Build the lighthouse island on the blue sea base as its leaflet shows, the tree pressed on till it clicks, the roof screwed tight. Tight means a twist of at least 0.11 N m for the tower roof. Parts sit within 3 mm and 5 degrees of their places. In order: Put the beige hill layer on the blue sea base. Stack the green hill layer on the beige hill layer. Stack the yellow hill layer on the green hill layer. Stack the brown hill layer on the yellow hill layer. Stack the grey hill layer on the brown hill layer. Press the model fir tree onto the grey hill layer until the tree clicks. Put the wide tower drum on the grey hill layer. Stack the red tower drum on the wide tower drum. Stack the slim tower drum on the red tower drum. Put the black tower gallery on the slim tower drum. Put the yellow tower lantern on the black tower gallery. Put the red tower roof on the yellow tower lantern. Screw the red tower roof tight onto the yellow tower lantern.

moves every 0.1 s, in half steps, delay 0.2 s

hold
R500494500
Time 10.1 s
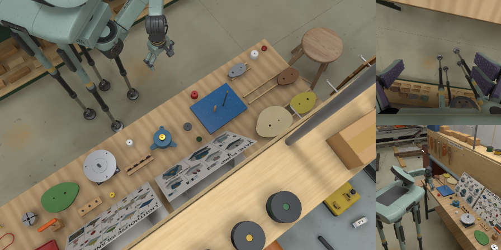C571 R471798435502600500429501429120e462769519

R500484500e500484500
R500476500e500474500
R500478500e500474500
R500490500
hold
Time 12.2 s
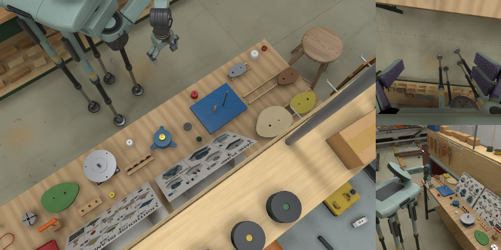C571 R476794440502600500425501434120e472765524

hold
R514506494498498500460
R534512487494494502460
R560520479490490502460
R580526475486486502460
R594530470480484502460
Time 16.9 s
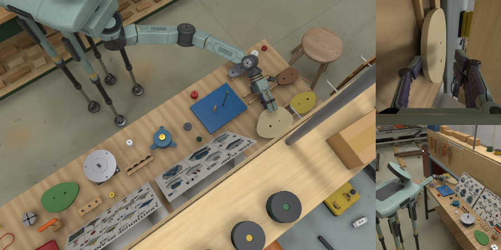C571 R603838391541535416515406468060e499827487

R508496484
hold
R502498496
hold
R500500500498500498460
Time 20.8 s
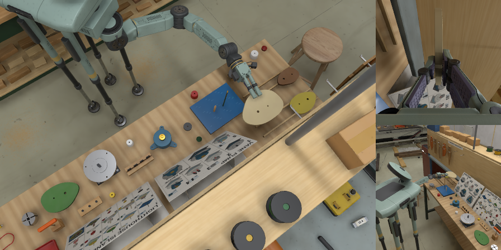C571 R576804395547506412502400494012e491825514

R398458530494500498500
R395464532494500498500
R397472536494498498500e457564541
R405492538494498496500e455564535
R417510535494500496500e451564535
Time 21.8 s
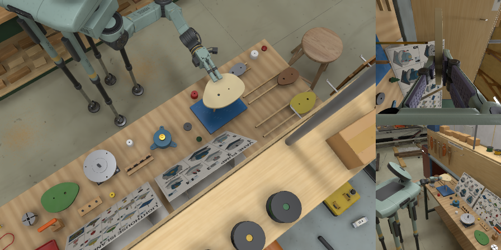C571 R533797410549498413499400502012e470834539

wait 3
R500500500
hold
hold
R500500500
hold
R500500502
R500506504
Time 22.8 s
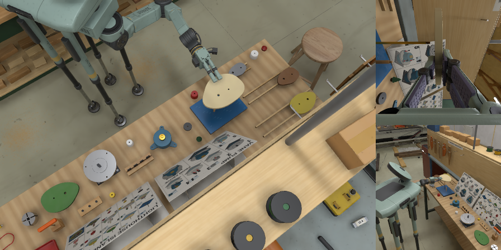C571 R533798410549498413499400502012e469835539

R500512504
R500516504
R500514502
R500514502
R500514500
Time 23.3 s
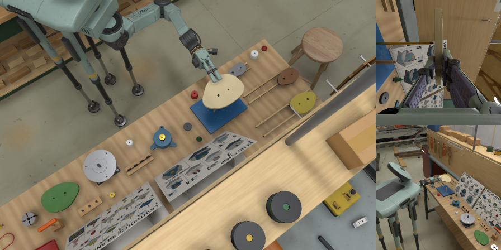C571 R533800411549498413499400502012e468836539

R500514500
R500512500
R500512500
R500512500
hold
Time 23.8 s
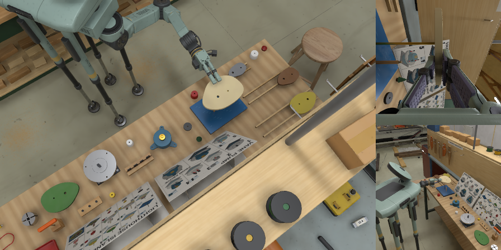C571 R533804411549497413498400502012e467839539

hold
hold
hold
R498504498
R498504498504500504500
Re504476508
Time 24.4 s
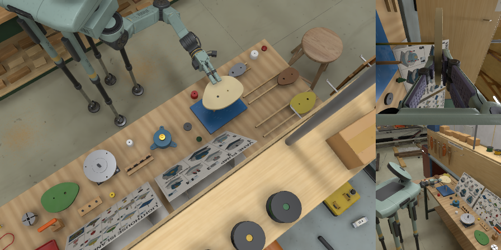C571 R533804411550496413498400503012e466842539

R498496500504500504500
R498498500504500504500
hold
hold
hold
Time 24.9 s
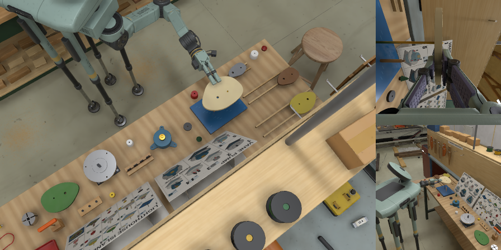C571 R533805411550502413501400499012e467837540

hold
R498498500
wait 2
R498506500
R498518500
R498540500
R498558500
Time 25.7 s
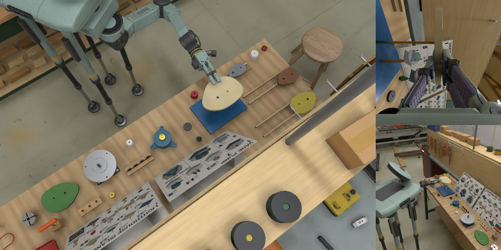C571 R533805410550502413501400499012e467837540

R498574500500502500500
R500578500e472530506
R498570500500502500500
R498556500
R498540500
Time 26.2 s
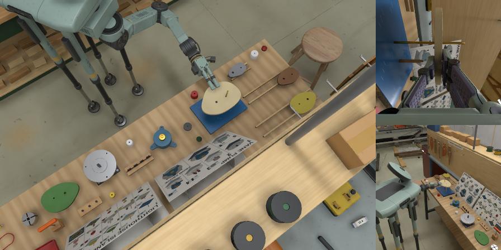C571 R533822411549501413501400499012e460848540

R498526500
R498518500
R498514500
hold
hold
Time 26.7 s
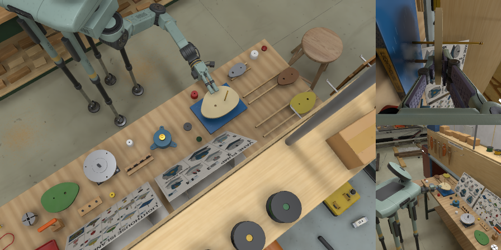C571 R533830411550501413501400499012e458852539

hold
R498508500
R498518500
R498526500
R498530500500502500500e496492508
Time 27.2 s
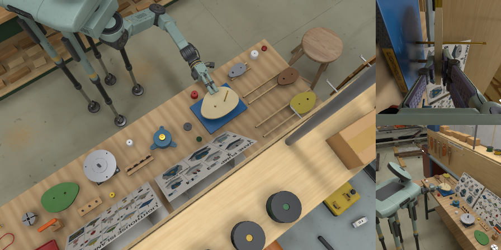C571 R533833411550501413501400499012e458852539

R498526500
R498516500
R498506500
R498502500
hold
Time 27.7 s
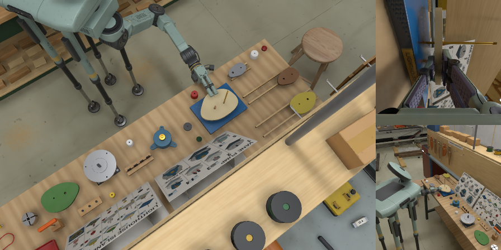C571 R533839411549501413501400499012e456853540

hold
R498500500500502500515
R498500500500500500514
hold
hold
hold
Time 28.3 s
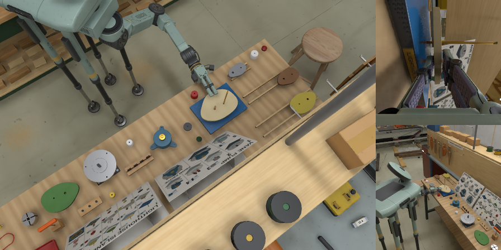C571 R533839411549501413501400499020e456853540

hold
R500500500502500502500
R500500502506500504500
R498500504514500506500
R496500506522500510500
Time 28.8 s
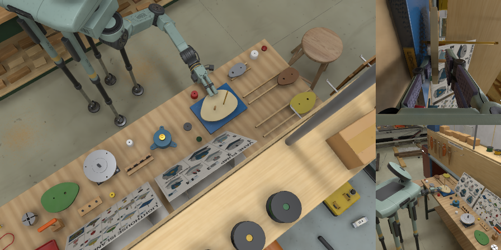C571 R533839411549503413502400498026e456853540

R496500508526500512500e528426520
R494500508528500516500e534408519
R496498510530500517500e536398513
R494498510532500517500e534396507
R494498512532500517500e530396501
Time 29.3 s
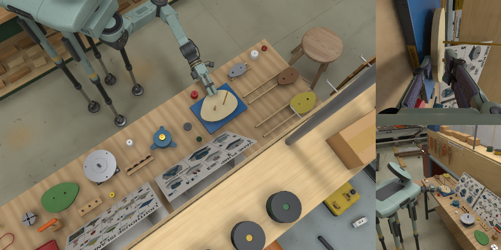C571 R532839412548526416512403477026e462839544

R492498512532500517500
R494496512530500515500
R494492512528500516500
R494490512522500514500
R494490508516500508500
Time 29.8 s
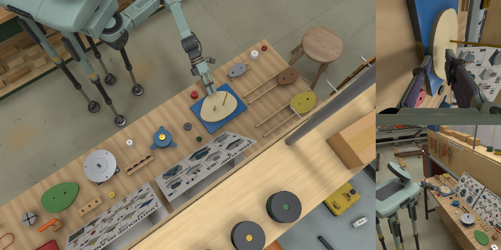C571 R530838415542555427526416452026e469813544

R498496506510500504500
hold
R500500500
hold
hold
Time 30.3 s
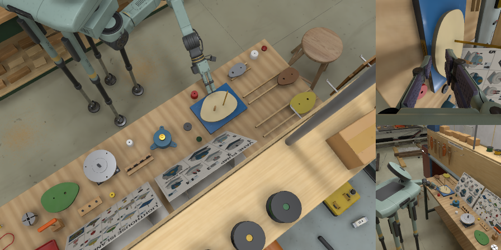C571 R529837417538564433531423444026e471803541

R490488502502500502540
R476474502506500506540
R448466493514498512540
R424466477520496516540e513414466
R405470464522496518540e519406452
R397472458522496518540
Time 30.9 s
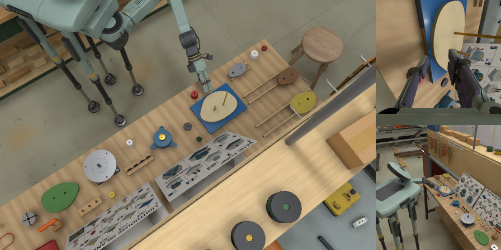C571 R520831415534572440537431438046e472792539

R397476458516496514540
R395474456512498510540e531462441
R395472456508500508540e543496439
R397470456506500506539e545500435
R395468458e541494429
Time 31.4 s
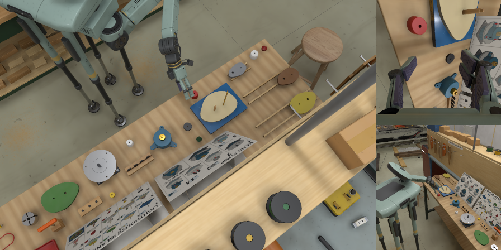C571 R496824405528582451545443431086e477777527

R397464460e535486425
R403464464e535488421
R413468467e529486421
R434476475e517484440
R458484485
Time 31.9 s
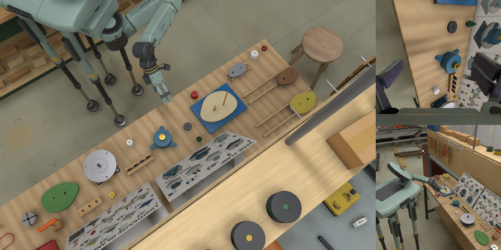C571 R470815395527584452547445430120e487775509

R482492492
hold
hold
R500500500
B500499500
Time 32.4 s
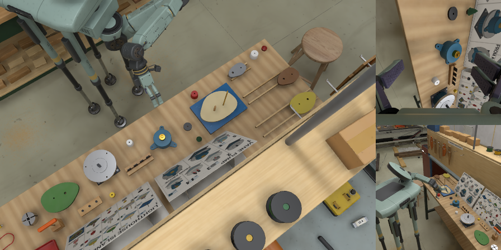C571 R462813392527584452546446430120e489771500

B504496500
B512489500
B521481500
B530473500
B536468500
B541463500
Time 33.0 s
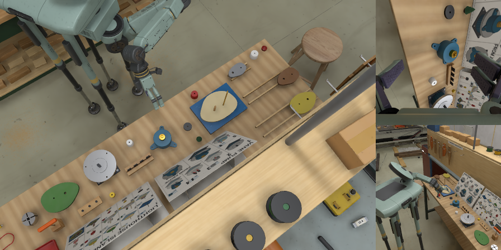C571 R464812387527584452546445430120e491772495

B544460500
B545459500
B544460500
B542462500
B538466500
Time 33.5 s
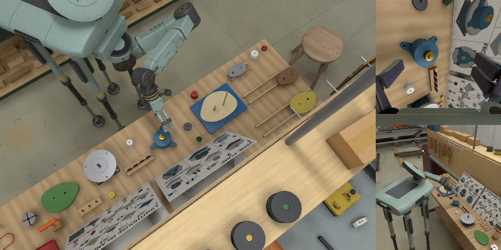C571 R477812358526584452546446430120e505772463

B532472500
B525478500
B515486500
B507493500
hold
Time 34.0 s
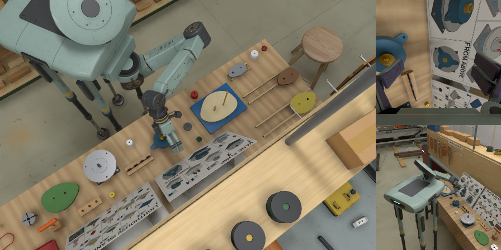C571 R485813337526584453547446430120e512771446

hold
hold
hold
hold
R484502494504510496500e512510476
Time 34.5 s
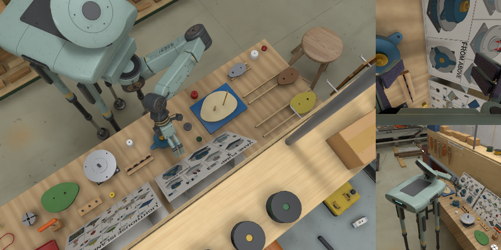C571 R486813335526584452546446430120e513772444

R466504489508522490500e521518450
R444508477516540480500e529518415
R427508471520552474500e520506394
R415508469523562470500e518512374
R415506469523566470500e506506378
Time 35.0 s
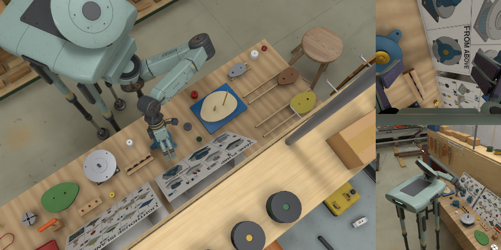C571 R478814332525585454526448419120e517774435

R419506469523570470500e492490394
R423504471523570470500e480476406
R428502475524570472500e482502398
R428502473522572472500e480516392
R432504473520570474500e474508408
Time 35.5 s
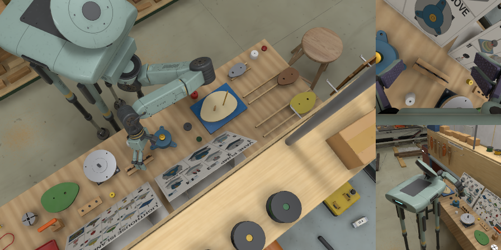C571 R457815324522588458460469414120e517773405

R434502475520570474500e467494421
R434502477520572474500e463492429
R438502477520572474500e463494433
R438502477520574476500
R440500477518572478500
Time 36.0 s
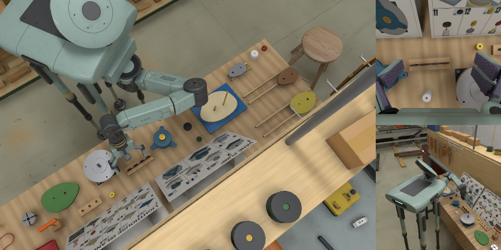C571 R439816318518591463411499454120e510773382

R438502477518574478500
R440502477518576478500
R442504479516576478500e459510445
R444502479514574480500e459514449
R444504479516574482500e457514451
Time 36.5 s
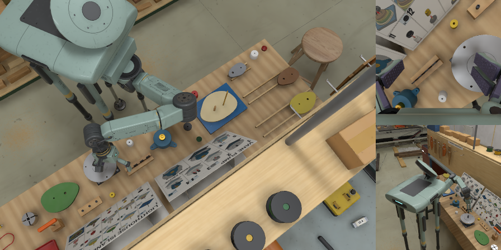C571 R424816311515594468405522520120e499773365

R444504479516576482500e457512455
R446504481514576482500e457512457
R446504481512576482500e457502465
R446504481512578484500e457498471
R448504481512578484500e455504469
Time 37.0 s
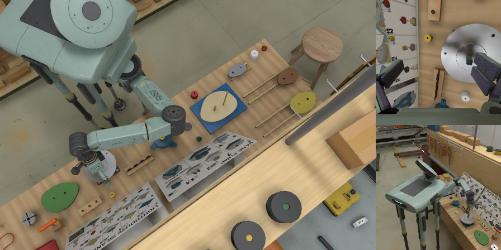C571 R409817306511596473444528578120e488776352

R448506481512578486500
R448508481512578486500
R450508481512578486500
R450508481510578488500
R452508483508576490500
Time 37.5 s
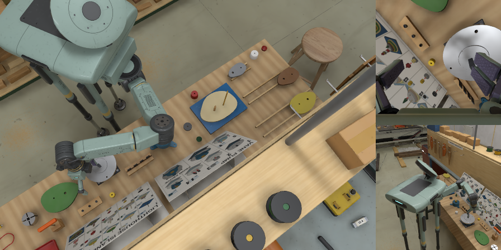C571 R394819300507598479519519596120e474778342

R454510483508578490500
R454512483508580490500
R454514483508578490500
R454514485506580492500e460526479
R456516485506580492500
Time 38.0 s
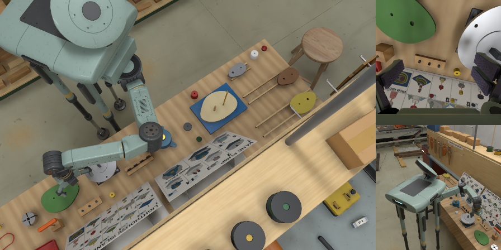C571 R383821296503599484573509567120e465782337

R458518485506580494500
R460520485506580494500
R462524487504580496500
R464528487504580496500
R466532489502580498500
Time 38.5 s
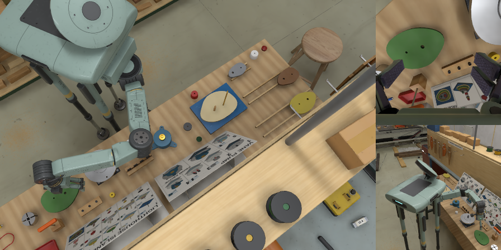C571 R371826292499599489600501496120e453789332

R468534491502578498500
R472542492502576498500
R478544492502568498500
R486538494500552500500
R494526498500534500500
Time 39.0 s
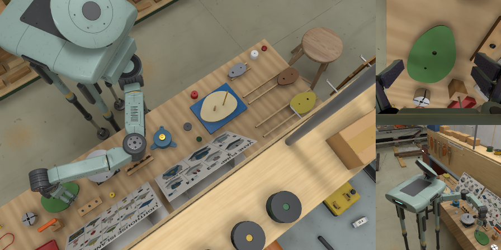C571 R364836289495600494575500434120e447795329

R498512500500518500500
hold
hold
hold
hold
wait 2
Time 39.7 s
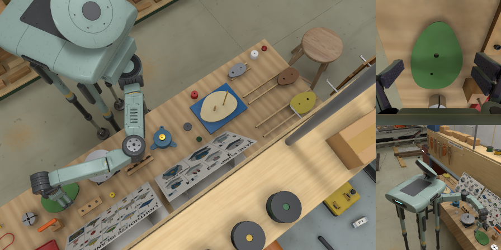C571 R363839289495600495563500422120e446797329

hold
R500516504500498502500
R500532504e508526498
R500542504
R498540502
R498532502
R500522500
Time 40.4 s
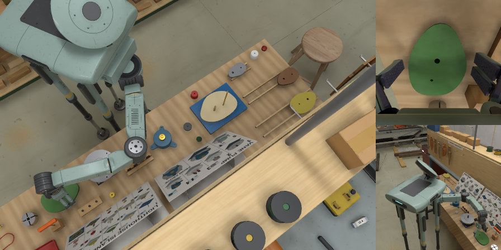C571 R363846290494600495564500423120e447801329

R500512500
hold
hold
R500500500500500500485
hold
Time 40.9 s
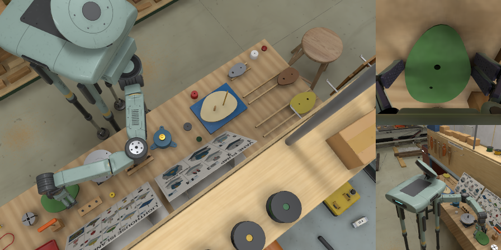C571 R363850289494600495564500423120e448804328

hold
hold
hold
hold
hold
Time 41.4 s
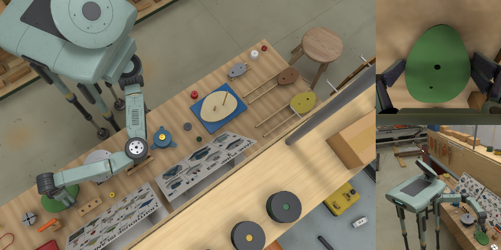C571 R363850289494600495564500423115e448804328

hold
R500486500
R500470502500498500500
R502454510500494500500
R504446520500488500500
R511430534502480500500
